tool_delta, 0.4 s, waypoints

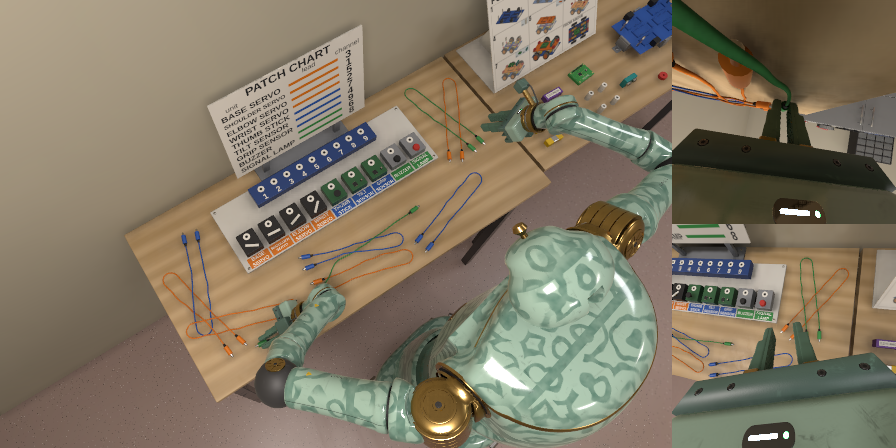R 406 1192 731, -51 77 38, 60 1 80, 26. L -162 1397 211, -74 57 -35, 42 -1 -91, 10. Base. Camera 1412, 1 93 36, 100 -1 0

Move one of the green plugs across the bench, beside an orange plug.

R500500500499500501500 L500500500500500500516 B500500500
